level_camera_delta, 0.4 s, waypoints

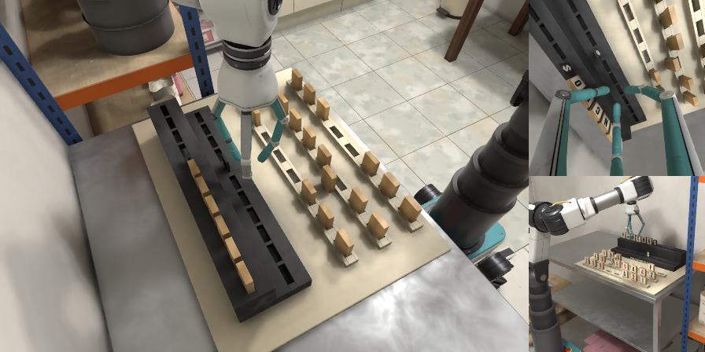R -48 472 370, -7 100 -5, 85 4 -52, 34, tips 0 -23 200, 20 12 199, -20 11 199. Base. Camera 1457, -4 81 58, 100 5 0

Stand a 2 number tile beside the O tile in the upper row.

R666547490501503498501t500500500i500500500m499501500 B500500500
